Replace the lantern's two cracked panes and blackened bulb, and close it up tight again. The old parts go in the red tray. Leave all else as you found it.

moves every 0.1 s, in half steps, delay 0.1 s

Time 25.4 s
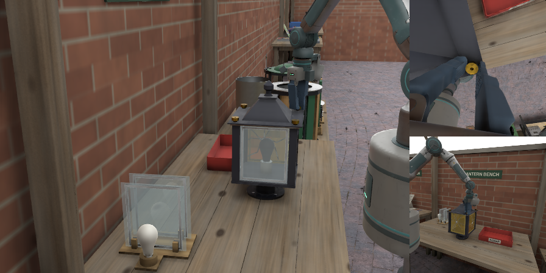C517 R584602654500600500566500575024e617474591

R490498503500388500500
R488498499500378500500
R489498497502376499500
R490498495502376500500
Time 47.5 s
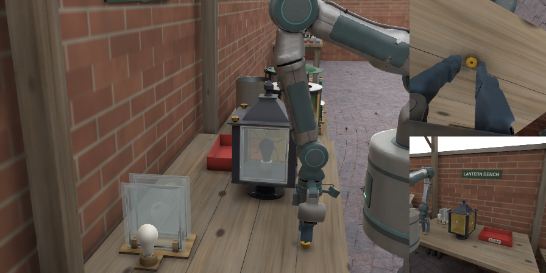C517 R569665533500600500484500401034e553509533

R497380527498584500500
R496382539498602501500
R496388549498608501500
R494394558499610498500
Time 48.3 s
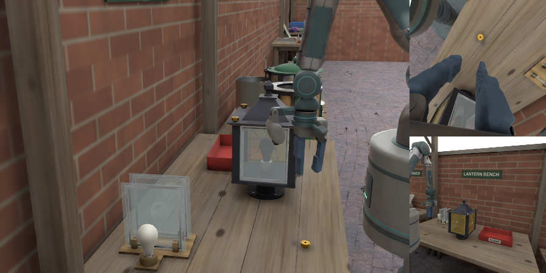C517 R567619554500600500400500503034e597464547

R505408588500612498500
R507410591502612500500
R510414594502612499500
R512420600502612499500
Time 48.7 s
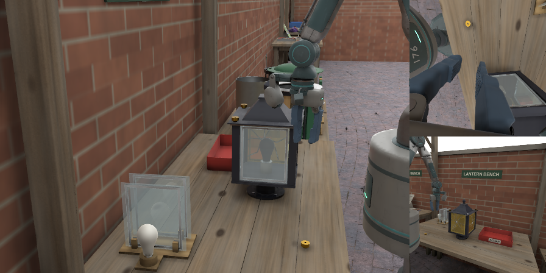C517 R568602571500600499431500572034e615457549

R513426606501610499500
R515436611501610498500
R518448614501606498500
R518476609500584498500
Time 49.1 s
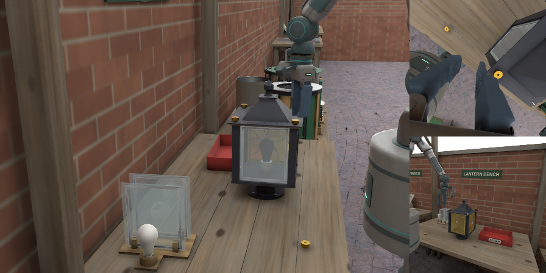C517 R570589593500600499500501600034e622456552

R518504596502556500500
R513526565502530500500
R507532533502514500500
R503524510
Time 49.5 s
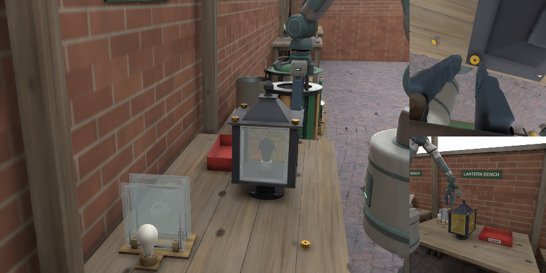C517 R573592607500600499527501596034e619459561

hold
R501498498502500499500
hold
R501498498
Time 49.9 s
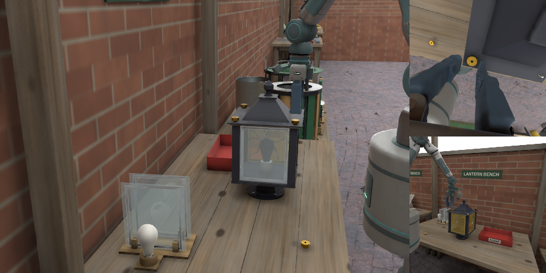C517 R573593608500600500527500596034e618459561

hold
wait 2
R503508497500516500500
R503518497500530500500
R503530497500530500500
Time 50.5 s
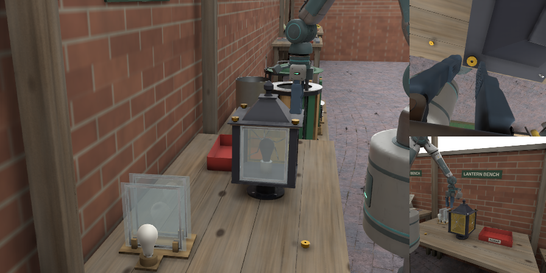C517 R573594608500600500530500595034e618459562

R503534497500522500500
R502532495
R501524493
R499512494
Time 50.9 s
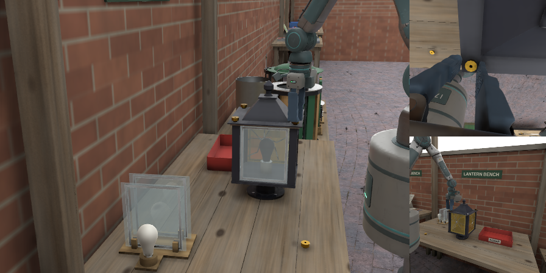C517 R573602607500600499546500589034e614462566

hold
hold
R501498497501500502485
hold
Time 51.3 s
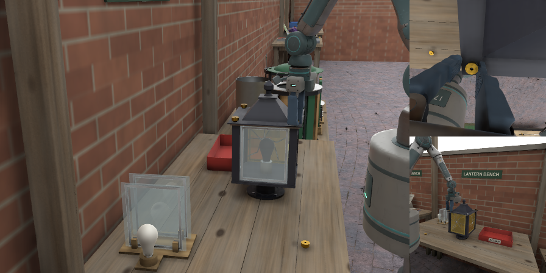C517 R573603607500600500545500589034e613462566

hold
hold
R501498497500500500500
R501498497500500500494
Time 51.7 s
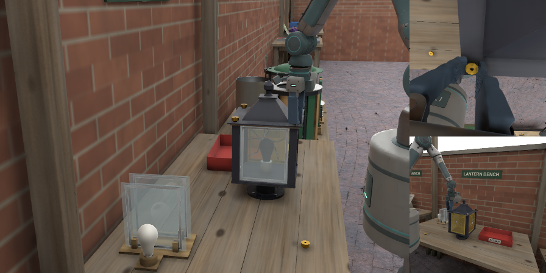C517 R573603607500600500545500589023e613462566

hold
hold
R499496498500472500500
R496496500500440500500
R493496499500408500500
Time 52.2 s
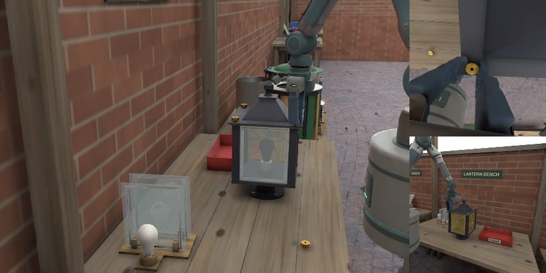C517 R572603607500600500534500594023e613462566

R491496498500390500500
R489496495500380500500
R491496493500376500500
R490496491500376500500
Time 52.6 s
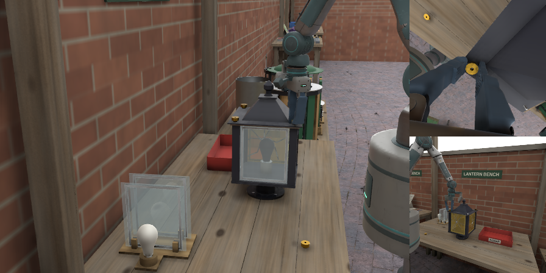C517 R570603607500600500460500591023e612463566

R493496489500376500500
R497496486500376500500
R497496485500378500500
R500496485500378500500
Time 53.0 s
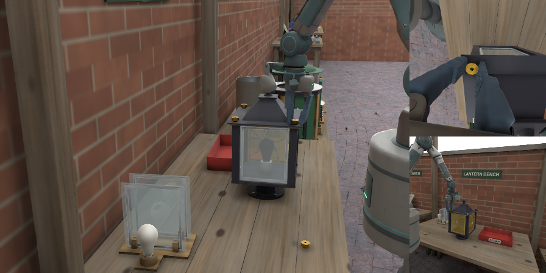C517 R569603605500600500408500538023e611462565

R503496485500376500500
R506496486500376500500
R507496487500376498500
R511496487501376498500
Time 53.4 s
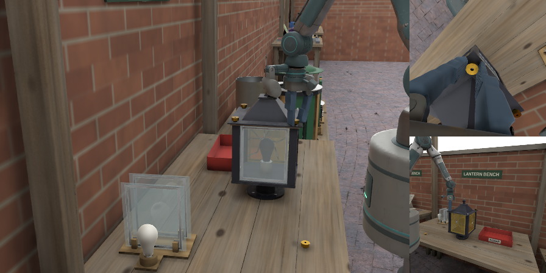C517 R569603603499600500416499446022e612462564

R512496489501376498500
R512496493502378499500
R513496496502378499500
R514496499502376500500
